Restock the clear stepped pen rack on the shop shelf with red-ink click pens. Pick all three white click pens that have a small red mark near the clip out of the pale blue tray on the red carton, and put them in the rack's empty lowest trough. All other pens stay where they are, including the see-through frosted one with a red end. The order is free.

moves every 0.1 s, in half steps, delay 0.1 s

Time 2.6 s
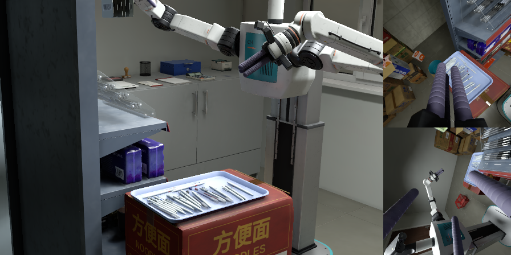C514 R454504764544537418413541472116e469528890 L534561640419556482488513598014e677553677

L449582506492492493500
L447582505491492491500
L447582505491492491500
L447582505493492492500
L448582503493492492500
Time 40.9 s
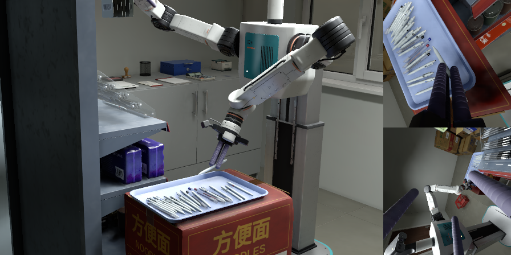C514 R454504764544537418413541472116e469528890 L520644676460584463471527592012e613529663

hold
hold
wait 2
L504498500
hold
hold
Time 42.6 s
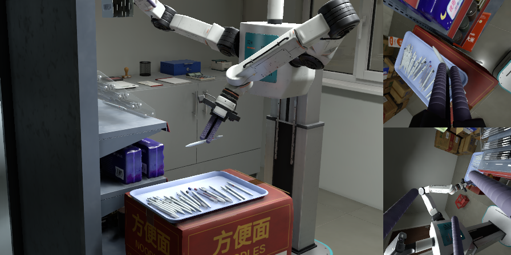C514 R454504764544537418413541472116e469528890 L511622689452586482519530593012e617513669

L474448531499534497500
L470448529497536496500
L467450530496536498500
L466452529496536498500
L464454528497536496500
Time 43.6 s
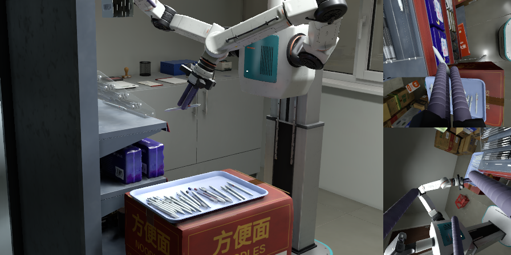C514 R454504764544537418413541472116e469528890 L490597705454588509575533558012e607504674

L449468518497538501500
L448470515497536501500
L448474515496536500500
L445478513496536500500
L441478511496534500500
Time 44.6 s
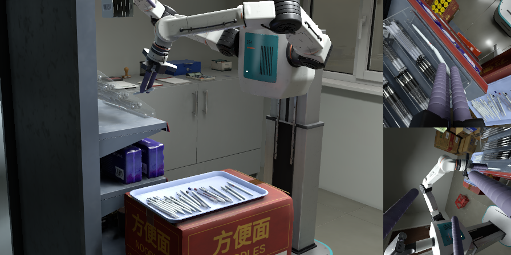C514 R453504764544537418413541472116e469528890 L454586711464590526593533514012e574515682

hold
hold
L505498498499500502500
L503498499
hold
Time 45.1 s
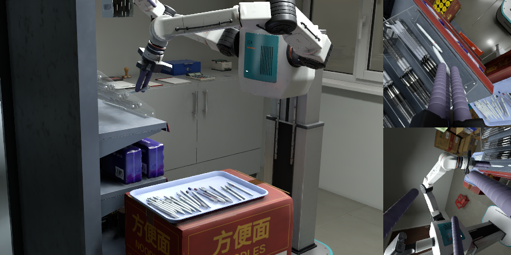C514 R454504764544537418413541472116e469528890 L453586711463590525593534514012e574515683

L499510497
L495532493499500502500e486516501
L493548492
L493550492
L497544494
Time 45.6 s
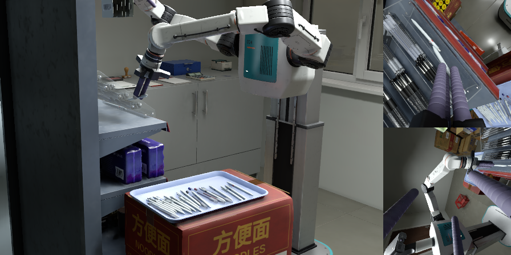C514 R454504764544537418413541472116e469528890 L451595710463590525593534514012e571519683

L499530497
L503518499
hold
hold
hold
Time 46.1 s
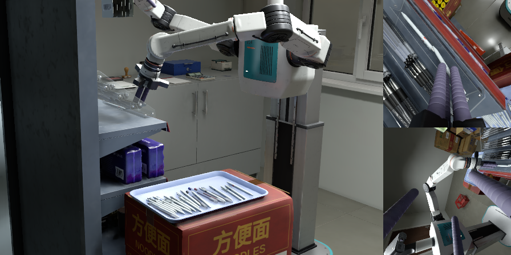C514 R454504764544537418413541472116e469528890 L450600709463590525593535514012e570522682

hold
L503498499500500500503
hold
L504498502
hold
L504486500
L508464502502500501500
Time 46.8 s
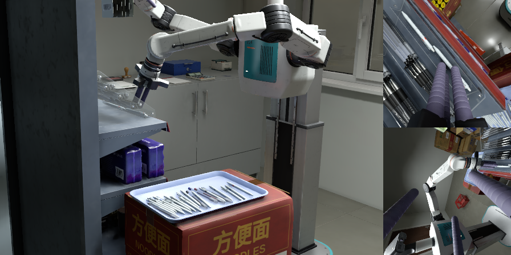C514 R453504764544537418413541472116e469528890 L450600709463590525593534514015e570521682

L522450494504502502500
L545448477504502502500
L566458459506502501500
L580474446508502502500e571496462
L586488440507502499500
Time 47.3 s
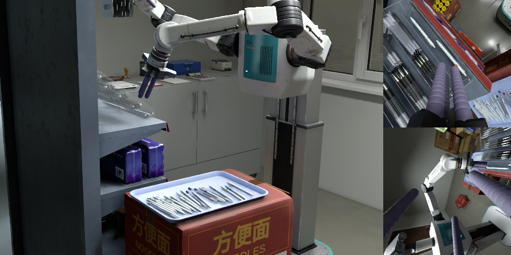C514 R454504764544537418413541472116e469528890 L461588703462588528592535514015e585517675

L586492440507504499500
L586498440507504499500
L588504439507502499500
L587514441507502499500
L585524442506504501500
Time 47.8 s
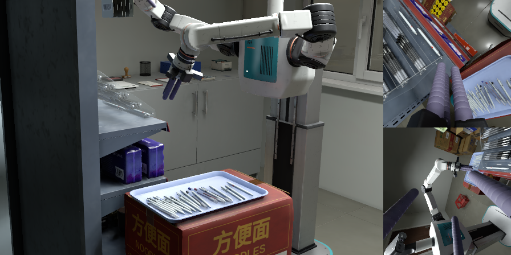C514 R453504764544537418413541472116e469528890 L484588686462585535592535515015e609522666

L582534442507504499500
L580542446507502499500
L576548448507502499500
L575552450507502499500
L572556453507504499500
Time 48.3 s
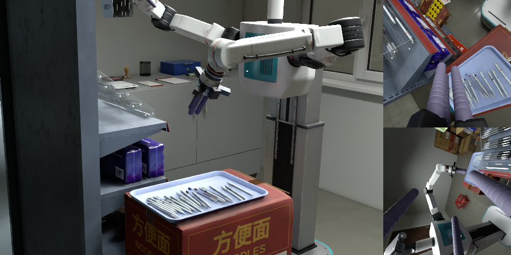C514 R454504764544537418413541472116e469528890 L505599671462583541592535515015e628532662

L571562454505504498500
L568564455505502498500
L565566456507502499500
L564568458507502499500
L563568460505502498500
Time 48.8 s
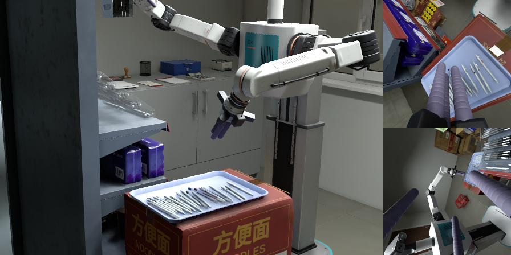C514 R454504764544537418413541472116e469528890 L524617658463580548593534515015e637542661

L563568460505502498500
L561566460505502498500
L556562465505502498500
L546552470504502500500
L531534481
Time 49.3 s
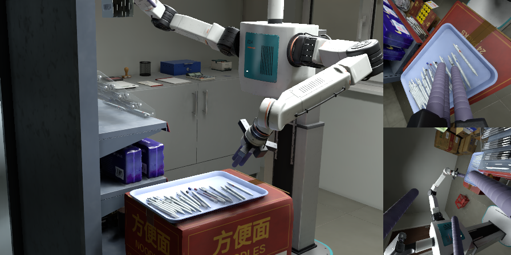C514 R454504764544537418413541472116e469528890 L540636647465577553593532515015e640549661

L515512494
hold
hold
hold
hold
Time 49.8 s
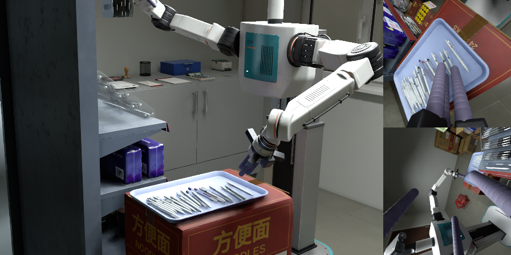C514 R454504764544537418413541472116e469528890 L543639645465577554593533515015e640549661

hold
L499498502
hold
hold
hold
L500512521
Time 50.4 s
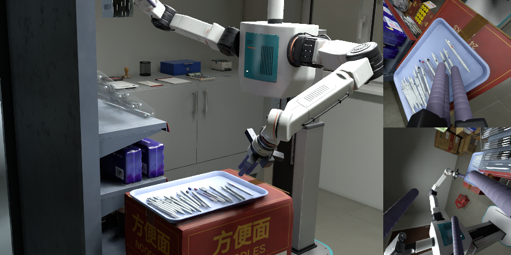C514 R454504764544537418413541472116e469528890 L542639645465577554593533515015e640549661

L499528538501502498500
L499540547
L498546549e491510500
L498546540e489512496
L499542527e484512496
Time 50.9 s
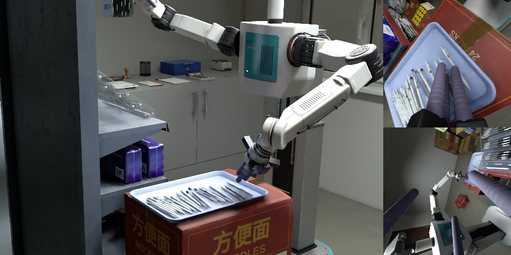C514 R454504764544537418413541472116e469528890 L542650656466577554594532514015e639552661

L499534515
L499524506
L501512503
hold
hold
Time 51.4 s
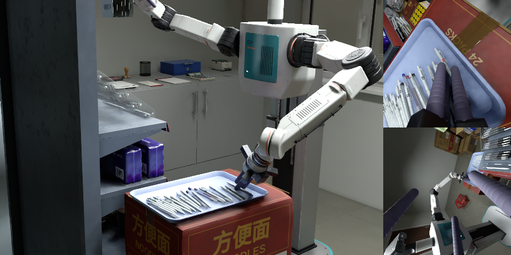C514 R454504764544537418413541472116e469528890 L541656658466577554594532514015e637554661

hold
hold
L502498501500500500495
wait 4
L502498501
L502500501
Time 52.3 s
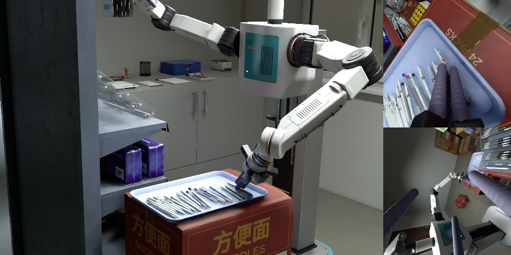C514 R454504764544537418413541472116e469529890 L541656658466577554594532514010e637554661

L502504501
L502506501
L502508501
hold
hold
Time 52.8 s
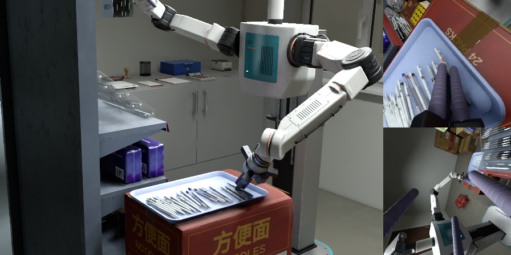C514 R454504764544537418413541472116e469528890 L541657658466577554594532514010e637554661

hold
L502500501
L502496501
L502490501
L502486501
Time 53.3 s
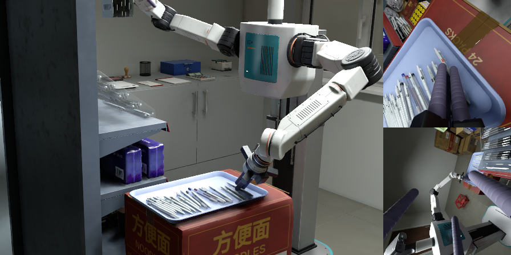C514 R454504764544537418413541472116e469529890 L541656658466577554594532514010e637554661

L501482503
L501480503
hold
L502496501
L502498501
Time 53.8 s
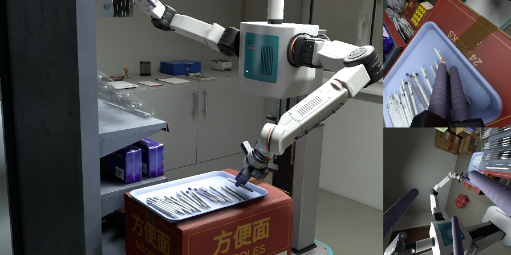C514 R454504764544537418413541472116e469529890 L541653658466577554594532514010e639553661

hold
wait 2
L493494512505500503500
L481492526510500508500
L470492543511500509500
L460490556513500509500
